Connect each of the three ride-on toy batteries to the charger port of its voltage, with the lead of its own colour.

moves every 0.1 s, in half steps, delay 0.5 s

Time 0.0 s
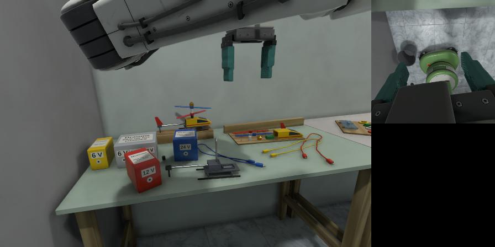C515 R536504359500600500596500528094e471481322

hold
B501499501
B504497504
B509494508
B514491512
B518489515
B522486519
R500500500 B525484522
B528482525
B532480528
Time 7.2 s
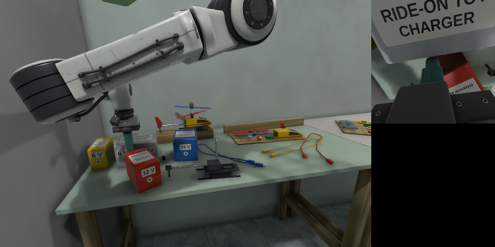C515 R440570412500600500599500514000e441503329

R506500476
R506500476
R506500480
R503500486
hold
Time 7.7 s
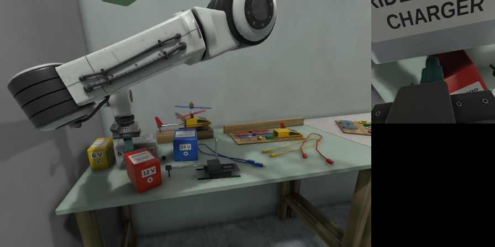C515 R440574408500600501599500514000e443505325

hold
hold
R503500490
R505500482
hold
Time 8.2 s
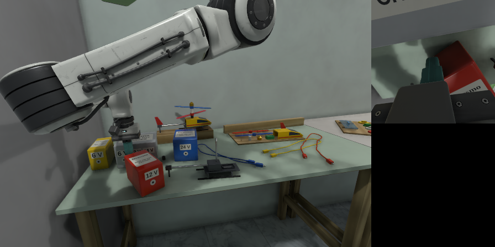C515 R441574403500600500599500514000e445505321

hold
R501500498
R501500498
R501498498
R501488503
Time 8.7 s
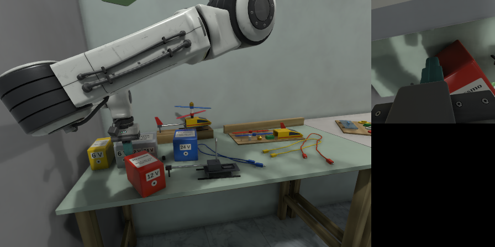C515 R442574401500600500599500514000e445504319

R502472510500502500500
R510446519500508500500
R528430524500518500525e479460523
R559430525500532500500e477458526
R585440522500544500500
R598446520500552500500
R602450517500554500500
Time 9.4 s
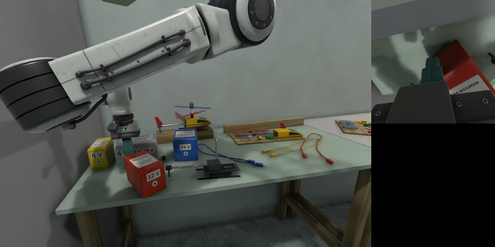C515 R442570401500600500599500513000e445503319

R605460519500554500500
R608470518498556499500
R610484519498556499500e485490589
R603496518500552500500
R566502512501532498500
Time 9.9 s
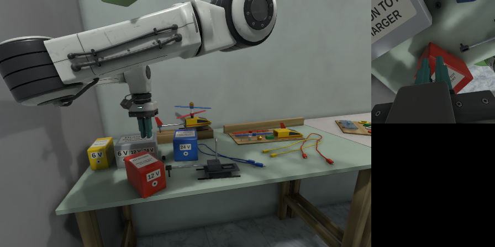C515 R461553407500600500597500477016e440494326

R525502504
hold
R500500500500500500500
R506502501500504500500
R545510508500522500500
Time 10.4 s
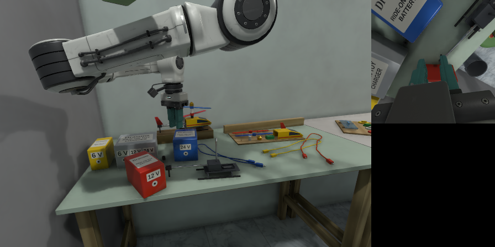C515 R489548412499600500575501434025e436491347

R586520516500542500500
R607526520500552500500
R610528519500554500500
R608528518500554500500
R608526518500552500500e554520630
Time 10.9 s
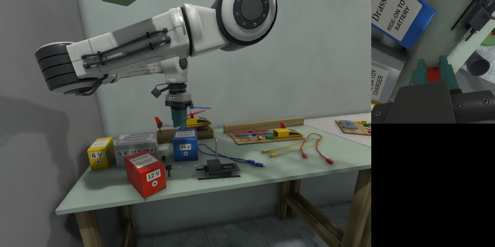C515 R492548412500600500572500431025e436492351

R610526519500552500500e563516628
R609528521501554498500
R610528519501554498500
R608528518500552500500
R608526518500552500500
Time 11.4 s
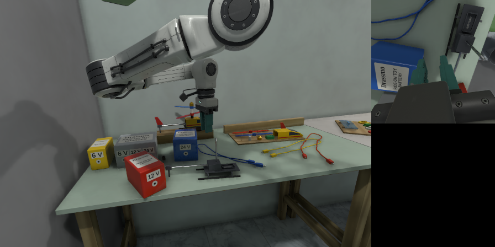C515 R520556417500600500532500405025e443499381

R605518515501552498500
R592488497501548498500
R572454475500538500500
R536434453500522500500
R506440438e515476519
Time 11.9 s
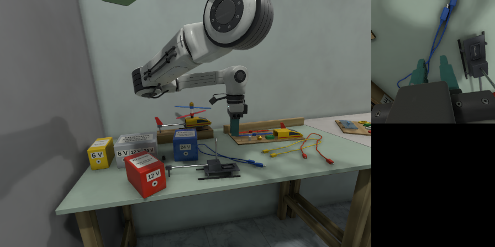C515 R549563422499600500483499401025e464504412

R491500439
R492566451
R495596463
R495590470
R497566480
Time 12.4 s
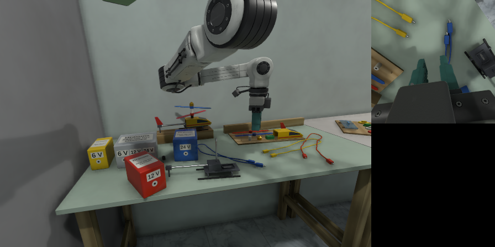C515 R566555417500600500452500412025e485502429

R497542489
R498520495
hold
hold
hold
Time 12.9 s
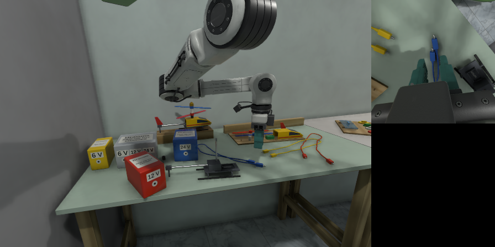C515 R565572406500600500452499412025e485510425

R501510503
R503524504
R503534504500502500500
R503540504
R501538503
R502532501
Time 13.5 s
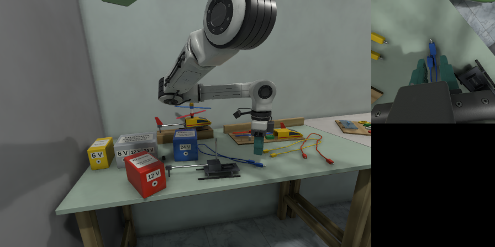C515 R564576405500600500452500412025e484513423

R500526500
R500520500
R500512500
hold
hold
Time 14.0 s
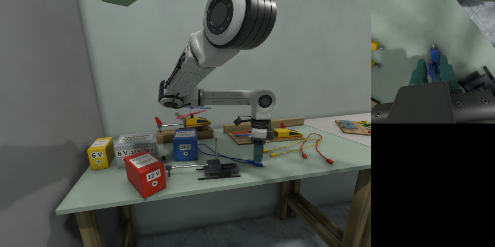C515 R565585405500600500451499413025e484517421

hold
R500498500500500500475
hold
R500500500
hold
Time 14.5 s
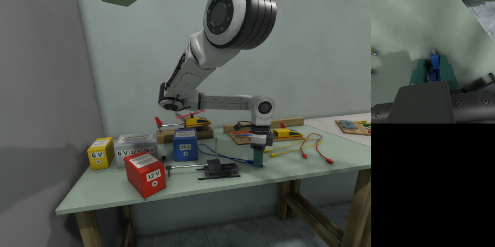C515 R565589406500600500451500413025e484518420

hold
hold
hold
hold
hold
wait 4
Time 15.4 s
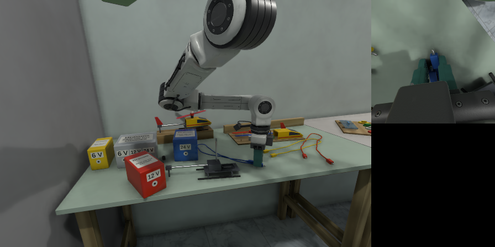C515 R565589406500600500451500413021e484518420

hold
hold
hold
hold
hold
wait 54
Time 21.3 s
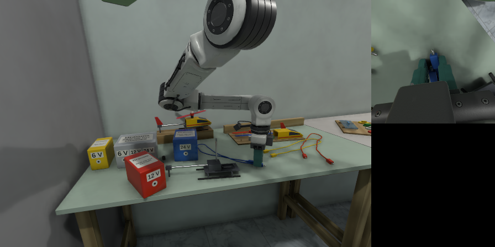C515 R565589406500600500451500413021e484518420

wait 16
R500500500500500500510
R500500500500500500504
hold
hold
hold
hold
hold
hold
R506500497
R514500491
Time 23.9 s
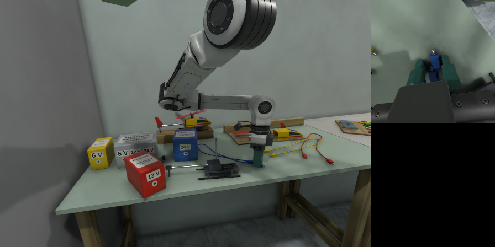C515 R565589406500600500451500413030e484518420

R514500487
R508498484
R498498483
R492500485e494496499
R488500493
R485500503
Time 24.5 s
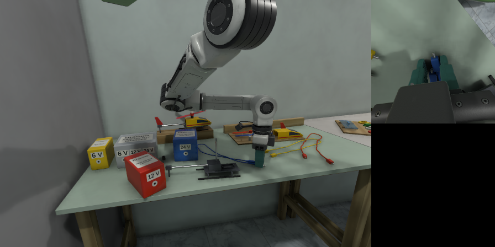C515 R567589404500600500451500413025e486519421

R485500508
R487500507
hold
R497498501
hold
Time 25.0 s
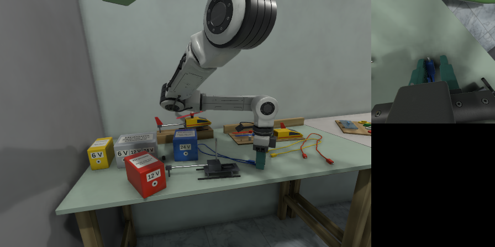C515 R565589402500600500451500413025e486519420

hold
R499500502
R499500506
R494500508
R489500508
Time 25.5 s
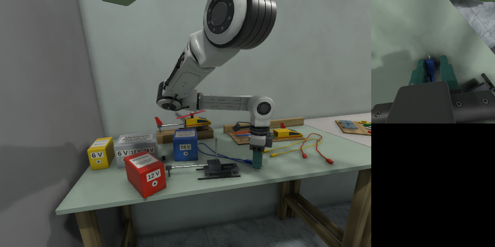C515 R563589403500600500451500413025e483518420

R491500504
hold
hold
R500500500500500500475
hold
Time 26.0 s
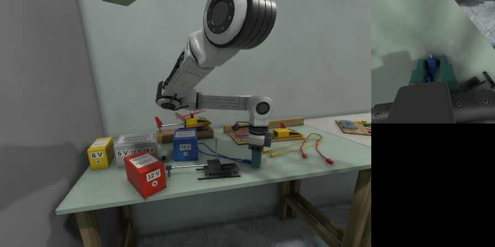C515 R562589404500600500451500413025e482517420

hold
hold
hold
hold
hold
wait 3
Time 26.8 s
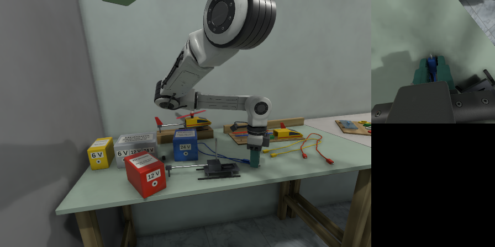C515 R561589404500600500451500413013e481517419

R500486500500498500500
R496470500500492500500
R483456502500474500500
R468448506500454500500
R446446512500446500500
R426452520500448500500
R409464527500458500500
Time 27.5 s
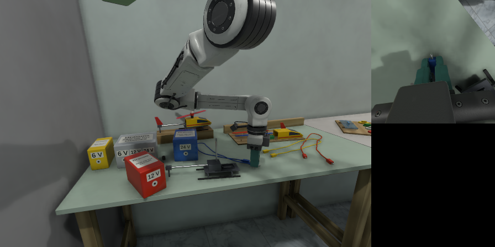C515 R561588404500600500452500412012e481516419

R401474529500466500500
R406478525500460500500
R415478519499446502500e438472420
R434480510499438502500e456486429
R447482506500436500500
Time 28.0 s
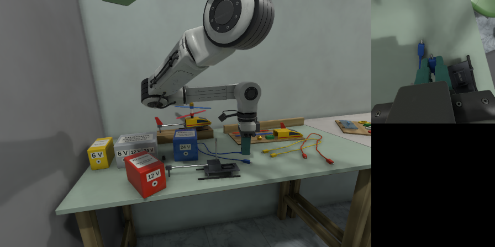C515 R550575407500600500487500401012e467513410

R454484501502434501500
R456482502499434502500
R456482502500434500500
R456482502500434500500
R456482502500436500500
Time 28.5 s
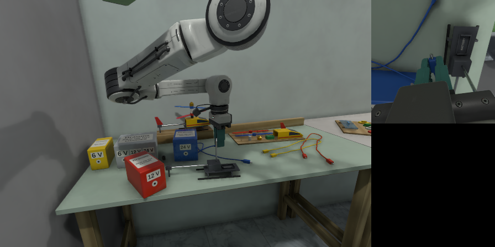C515 R527569413500600500531499405012e448504389

R456482502499436502500
R455484499499436502500e493504453
R457484500500438500500e495504454
R466488500500452500500
R478492500500468500500
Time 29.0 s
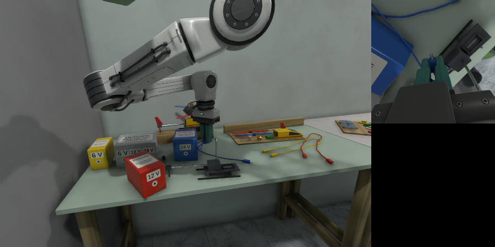C515 R515565413501600500580500440012e443507372

R488496501
R496498500500496500500
hold
hold
hold
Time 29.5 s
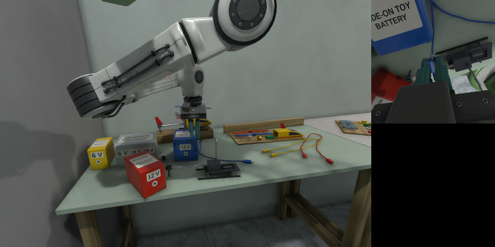C515 R504560414500600500600500491012e441509360

hold
R496512500
R491526500
R481546501
R476562503
R474566502
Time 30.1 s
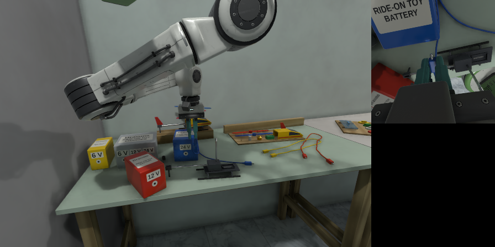C515 R502560414500600500600500498012e441509358

R476562503
R480546503
R487530507
R493518510
R496510512
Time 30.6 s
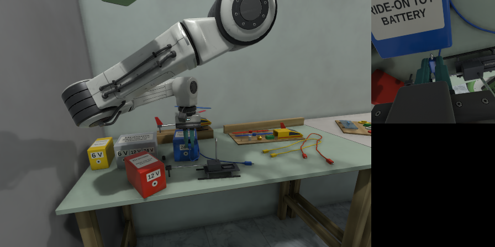C515 R498571414501600500600499498012e442512353

R499504511
R499502511
R500500509
R501500507e497494510
R502500510
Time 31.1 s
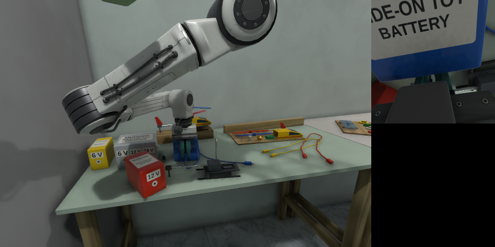C515 R494581416500600500600500498012e444515350

R501500512
hold
R501500507
hold
hold
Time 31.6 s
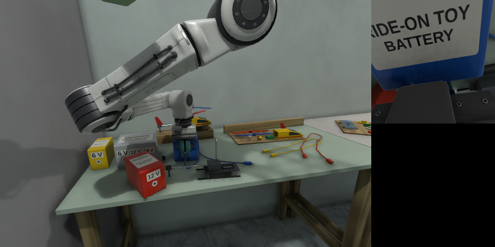C515 R494581418500600500600500498012e444515352

hold
R500498500502500501510
R500498500502500501509
hold
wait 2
R500500491
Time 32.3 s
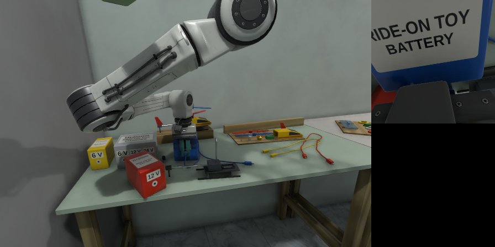C515 R494581419500600500600500498012e444515354

R500500482500500500479
R500500487
hold
hold
hold
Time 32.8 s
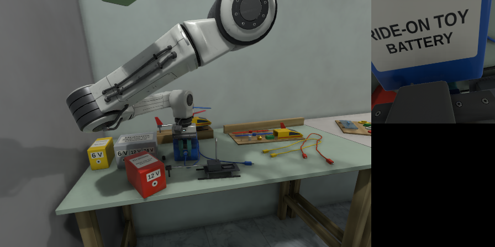C515 R494581419500600500600500498021e444515353

R500500504
R501500512
R501500512
hold
R500500504
hold
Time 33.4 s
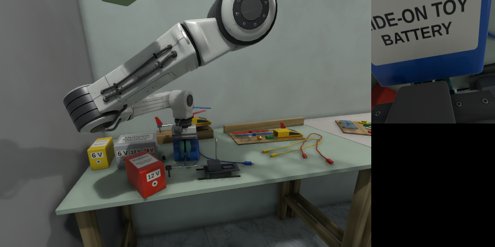C515 R494581417500600501600500498012e444515351

hold
R500498500
R500498500500500500510
R500498500500500500509
hold
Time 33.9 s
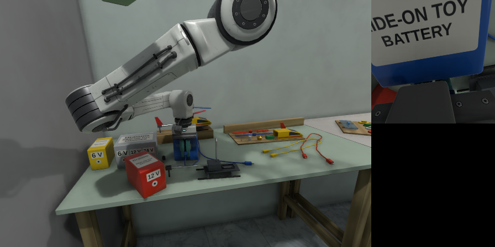C515 R494581418500600500600500498012e444515353

hold
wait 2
R501502498
R501510498498500499500
R500520500
R500520500497500501500
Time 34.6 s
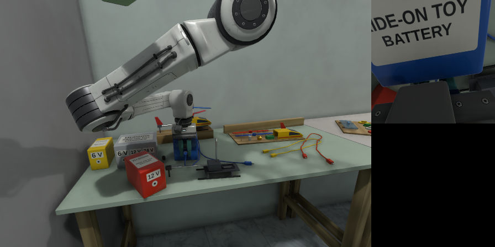C515 R494581418500600500600500498021e444515353

R501514498
hold
R500502500
R500500500500500500479
hold
hold
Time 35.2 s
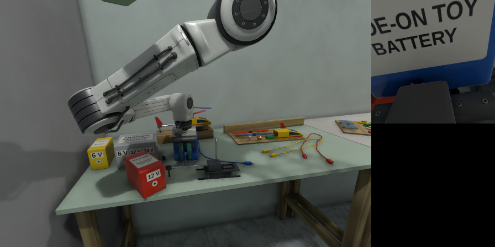C515 R494585418500600499600500498021e445517353

hold
hold
hold
hold
R500498500496500500500
R501500498491500500500
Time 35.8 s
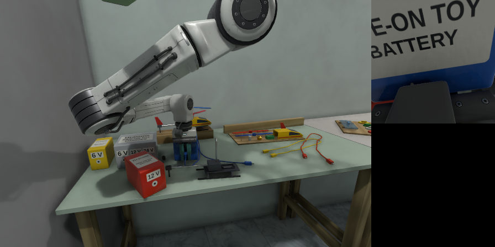C515 R494585418500600498600500498013e445517353

R501508498491500500500
R501516498
R500520504500500500500
R500520509506500501500
R499520511509500500500
R500520509509500500500
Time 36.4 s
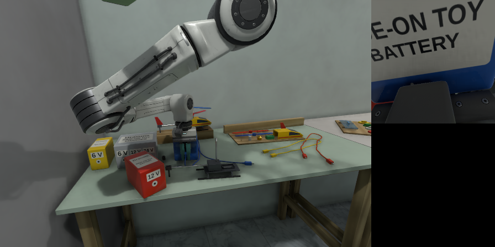C515 R494585418500600495600500498012e445517355

R500518504504500500500
hold
hold
R500508500
R500500500497500501510
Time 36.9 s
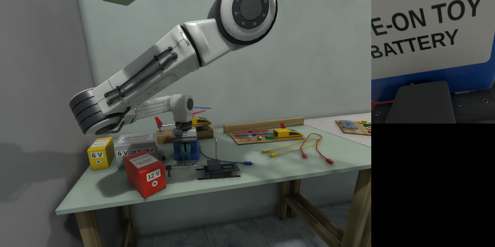C515 R494586419500600500600500498012e445517353

R500498500497500501509
R502498501498500499500
hold
R500498500
R500494500496500500500
